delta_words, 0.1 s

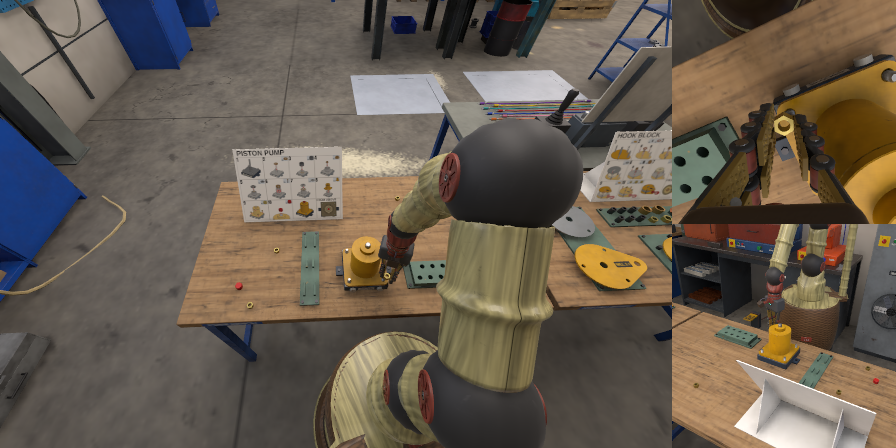R 173 800 407, 0 100 0, -95 0 31, 18. Base. Camera 1734, 0 79 61, 100 0 0

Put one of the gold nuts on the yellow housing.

R left 6 down 6 away 4 ccw 2 close 10 B500500500
